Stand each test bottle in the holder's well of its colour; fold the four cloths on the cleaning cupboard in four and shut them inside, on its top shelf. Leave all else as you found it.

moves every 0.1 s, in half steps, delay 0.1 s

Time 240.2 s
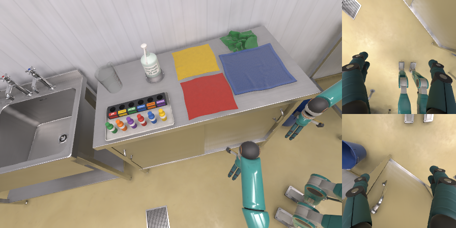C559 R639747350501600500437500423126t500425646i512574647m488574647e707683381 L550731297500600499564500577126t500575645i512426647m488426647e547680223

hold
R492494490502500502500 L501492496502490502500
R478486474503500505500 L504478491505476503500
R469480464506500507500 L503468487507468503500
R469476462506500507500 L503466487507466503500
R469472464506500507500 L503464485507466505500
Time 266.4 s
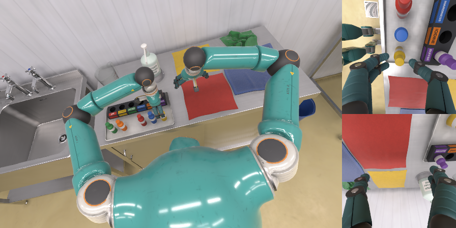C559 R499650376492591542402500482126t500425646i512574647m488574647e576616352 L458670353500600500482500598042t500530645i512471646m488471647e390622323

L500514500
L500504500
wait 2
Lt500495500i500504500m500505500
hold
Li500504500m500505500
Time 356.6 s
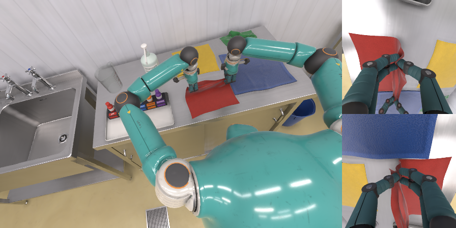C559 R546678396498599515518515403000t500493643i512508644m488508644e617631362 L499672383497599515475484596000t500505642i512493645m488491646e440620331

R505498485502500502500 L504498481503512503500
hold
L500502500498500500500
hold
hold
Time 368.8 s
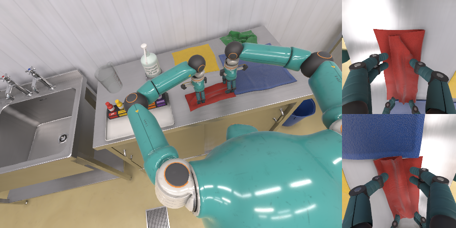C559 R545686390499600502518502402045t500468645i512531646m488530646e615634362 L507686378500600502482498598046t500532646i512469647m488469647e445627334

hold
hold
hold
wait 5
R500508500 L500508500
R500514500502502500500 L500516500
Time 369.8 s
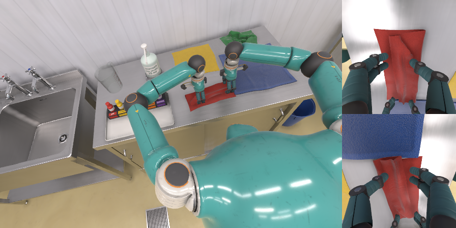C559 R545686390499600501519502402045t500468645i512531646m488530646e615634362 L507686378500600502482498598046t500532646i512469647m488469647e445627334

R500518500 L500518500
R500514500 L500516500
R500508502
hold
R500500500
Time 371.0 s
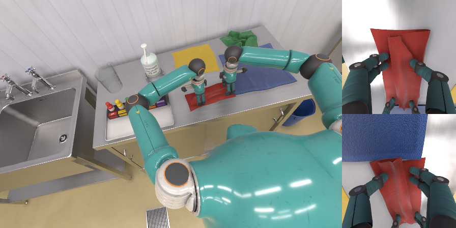C559 R545690390500600502518502402045t500468645i512531646m488530646e615636362 L507690378500600502482498598046t500532646i512469647m488469647e445630334

R500508500 L498508500
hold
R500508502
Rm500501501
Ri500501501
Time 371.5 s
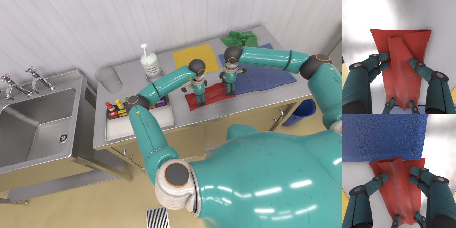C559 R545691390499600502518502402045t500468645i512530646m488530646e615637362 L507691378500600502482498598046t500532646i512470646m488469646e445630334

Rm500501501 Li500499501
Rm500502501 Lm500499501
hold
Ri500501501
hold
R500508500500500498500 L500506502
R500506500498500498500 L500504502i500498501
hold
Rt500497500i500504501m500505501 Lt500503500i500496501m500496501
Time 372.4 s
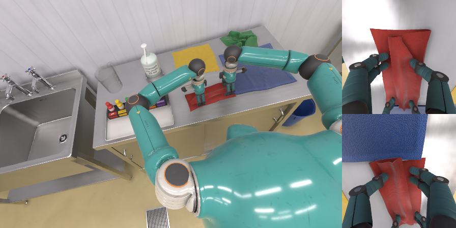C559 R545691390500600500518500402045t500468645i512530647m488530646e614637362 L507691378500600501482499598046t500532646i512469647m488469647e446630334

R500506502i500505501m500505501 L498504502i500495500m500496500
R501506504t500495501i500507501m500507501 L497504505t500505499i500494500m500494500
R499506506t500494500i500508500m500508500 L497506507t500504500i500493500m500493500
R499506506t500494500i500508500m500508500 Lt500504500i500493500m500493500
R499506506t500493500i500509500m500509500 L499504504498500500500t500503500i500492500m500492500
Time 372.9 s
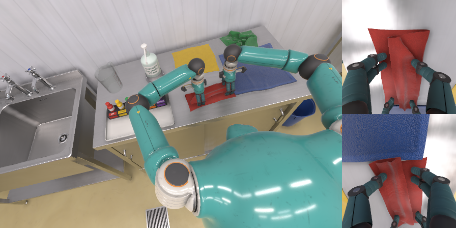C559 R545690391500600500518500402053t500464646i512534647m488535647e614636362 L507691379500600502482498598054t500536645i512465647m488465647e446630334

R499506504t500493500i500510500m500509500 L499506506t500504500i500491500m500492500
R499508504t500492500i500510500m500509500 L499504506t500504500i500492500m500492500
R499508504498498498500t500491500i500511500m500510500 L499504504t500506500i500492500m500492500
R501506504 L499506504t500506500i500493500m500493500
R501506504500500500500t500492500i500510500m500509500 L499506506t500508500i500492500m500492500
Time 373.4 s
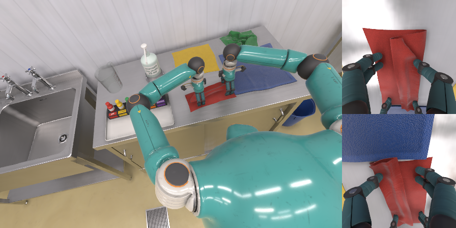C559 R545691393500600500518500402073t500455645i512544646m488545647e612636362 L506691381500600500482500598068t500541645i512456646m488456646e447630334

R501506506m500506499 L499506506t500508500
R499508506t500493499i500509499m500507499 L499506504t500509500i500493500m500493500
R499508504m500504499 L499506504t500503500
R499506504t500499500m500504500 L497506507t500502500i500495500m500494500
R499506506500500500500t500502500i500500501m500500501 L497506507m500496500
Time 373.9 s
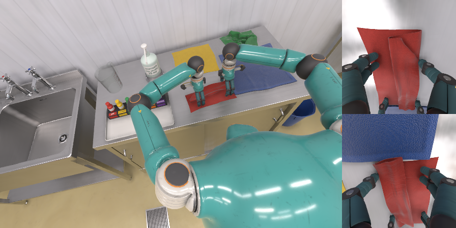C559 R544691394500600499518499402091t500446645i512554646m488554646e611636362 L506691382500600500482500598088t500552645i512447646m488447646e448630335

R499504506t500501501 L499506506t500503500i500496500m500495500
R499506506t500500501i500497501m500497501 L499506504m500497500
R499506506t500496501i500499501m500499501 L499506504t500504500i500496500m500496500
R499508506t500496500 L497508507t500503500i500498500
R499508506t500493500i500502501m500502501 L497508507t500505500i500496500m500496500
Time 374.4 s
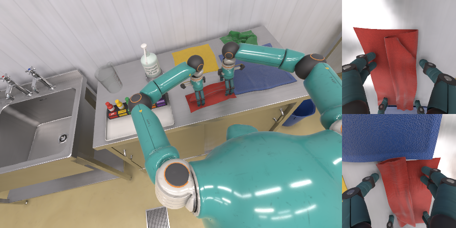C559 R544691396500600499518499402093t500446646i512556646m488556646e611636363 L506691383500600500482500598096t500554645i512442646m488442646e448630335

R499508506t500494499 L497506507i500498501
R499508506t500495499m500501500 L499506506m500499501
Rt500499500 L499506504500502502500i500501501m500501501
Rt500501500i500498500m500498500 Li500503501m500503501
Ri500497500 Li500504501m500504501
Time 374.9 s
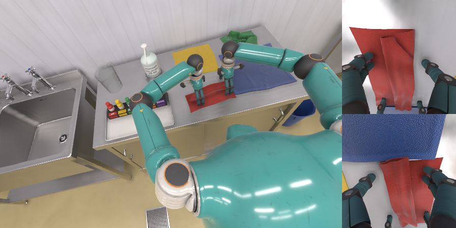C559 R544691397500600498518498402104t500439645i512560647m488560646e610636363 L506691385500600499482501598105t500559645i512437646m488437646e449630336

Rt500502500 Li500505501m500505501
Ri500497501m500497501 Li500506501m500506501
Rt500502501i500497501 Li500507501m500507501
Ri500496501 Lm500507501
Li500506501
Rt500501500m500496500 Lm500506501
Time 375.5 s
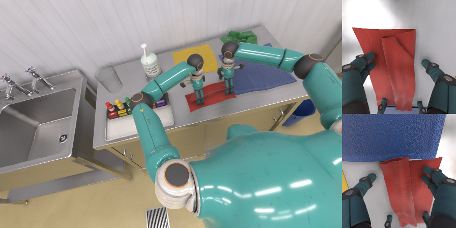C559 R544691397500600499518499402102t500441646i512559647m488559647e610636363 L506691385500600499482501598102t500559645i512440646m488440646e450630336

Li500505501
hold
Ri500496501
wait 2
R500498502 L500498502
R500488502i500495501m500499501 L500486500504500499500
R500478500504500501500 L500478500m500502500
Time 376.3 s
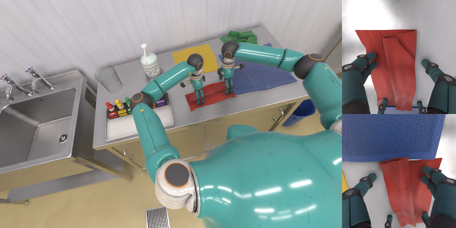C559 R544691397500600498518498402099t500441646i512558647m488557646e610636363 L506691385500600499482501598099t500559645i512444647m488444647e450630336

R500474498i500501499m500502500 L500474500504498501500i500498499m500498499
R500484498i500503499 Li500497499m500497499
Rt500499500 L500496500500500500500
Li500498500m500498500
hold
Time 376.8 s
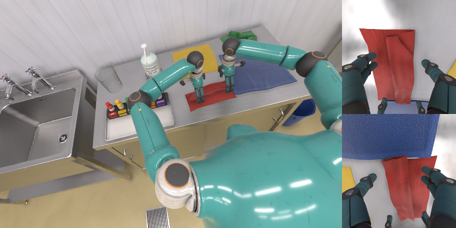C559 R544686397500600500518500402099t500441646i512557647m488558647e610634363 L506686385500600501482499598099t500559645i512443647m488444646e448627336

hold
hold
hold
R500504500
hold
hold
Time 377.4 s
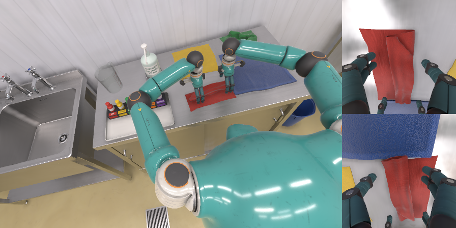C559 R544687397500600500518500402100t500441646i512557646m488558647e610634363 L506686385500600501482499598100t500559645i512442647m488442647e448627336

hold
Rt500510500i500491500m500492500 L500502498t500490500i500508500m500509500
R502500498t500513500i500488500m500488500 L501502496t500487500i500512500m500512500
R501500496t500512500i500488500m500488500 Li500511500m500512500
R501500496i500488500m500488500 L501500496t500494500i500511500m500512500
Rt500503500i500488500m500488500 L501500496t500497500i500512500m500512500
R502500498t500503500i500488500m500488500 L501500496t500496500i500512500m500512500
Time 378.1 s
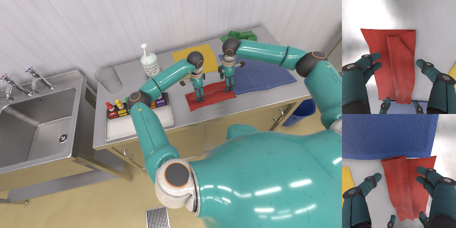C559 R544686396500600500518500402074t500453646i512544646m488545647e611634363 L506686384500600501482499598075t500547645i512454647m488455647e448627335

R501500496t500506500i500488500m500488500 L501500496t500494500i500512500m500512500
Rt500508500i500488500m500488500 L501500496t500492500i500512500m500512500
R500500498t500511500i500488500m500488500 L501500496t500489500i500512500m500512500
R500500498t500512500i500490500m500489500 L501502496t500488500i500512500m500511500
R501500496t500512500i500495500m500495500 L501502496t500488500i500506500m500505500
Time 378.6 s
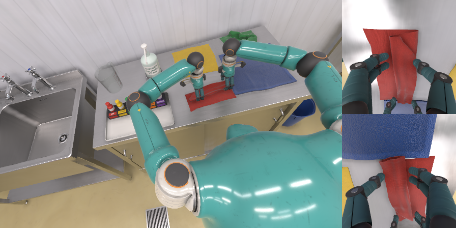C559 R544686396500600500518500402048t500462646i512527647m488527647e611634363 L506686383500600501482499598049t500538646i512472647m488473647e448627335

R501500496t500512500i500496500m500496500 L501500496t500488500i500505500m500504500
Rt500503499i500497499m500496499 Lt500497499i500504499m500503499
R500500498t500510496i500490497m500490497 L501500496t500490497i500510497m500510497
R501500496t500502500i500499500m500499500 L501500496t500498500i500501500m500501500
R501500496t500509498i500496499m500495499 L501500496t500491498i500505499m500505499
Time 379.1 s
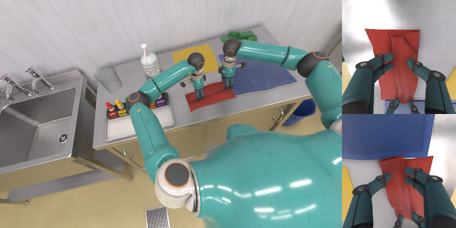C559 R544686395500600500518500402026t500476645i512518646m488518646e612634363 L506686382500600501482499598026t500524645i512482646m488482646e447627335

Rt500499502i500504502m500504502 L501500496t500501501i500496501m500496501
R500500498t500500501m500503501 L501500496t500500501m500497501
R501500496m500504501 Li500496501m500496501
R501500496i500502500 L501500496t500501501
R501500496 L501500496
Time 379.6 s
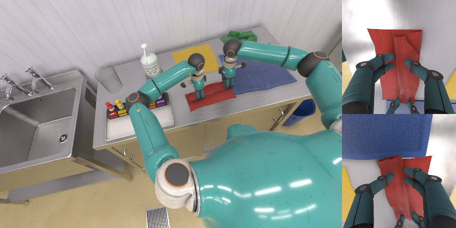C559 R545686394500600500518500402023t500479645i512519647m488519647e612634363 L507686381500600501482499598023t500521645i512481646m488481646e447627335

L501500496
R500498498 L501500496
R502498498 L501500496
R501500496
R501500496498500498500 L499500496
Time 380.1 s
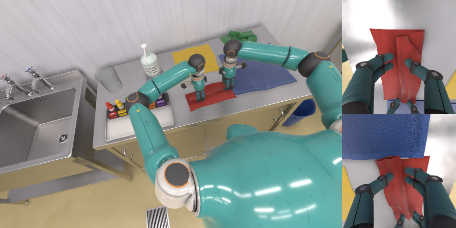C559 R545686393500600500518500402024t500479645i512520646m488520647e613634363 L507686380500600501482499598024t500521645i512480647m488480646e446627334

hold
L500500500
hold
hold
hold
hold
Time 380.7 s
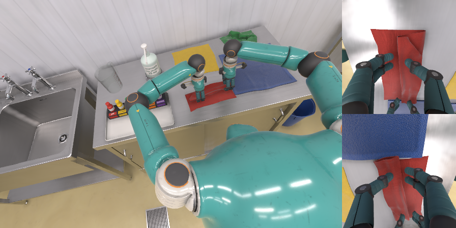C559 R545686393501600499518499402024t500479645i512520646m488520647e613634363 L507686379500600501482499598024t500521645i512480647m488480646e446627334

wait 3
R498508502 L502506500
R498516502 L502514500
R500520500500498502500 L500520500
R500516500 L500516500
R500510500 L500510500
hold
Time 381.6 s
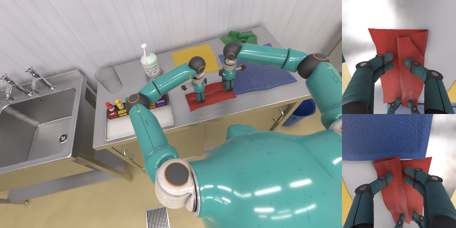C559 R545689393500600500519500402024t500479645i512520646m488520647e613636362 L507689379500600501482499598024t500521645i512480647m488480646e446629334

hold
hold
R500502500 L500502500
R500506500500502498500 L500506500
R500510500 L500510500
R500512502 L500510500
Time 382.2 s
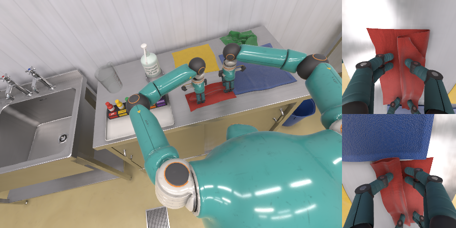C559 R545690393500600499518499402024t500479645i512520646m488520647e612636362 L507691379500600501482499598024t500521645i512480647m488480646e446630334

R500514500 L500512500
Rt500499501
L500512500
Rt500498501
Rt500495501i500503500m500504500 L500512500498502500500t500504501i500496501m500497501
R502510502t500494501i500504500 L500510500t500505501i500495501m500496501
Rt500491502i500507501m500507501 L500508500t500508501i500492501m500493501
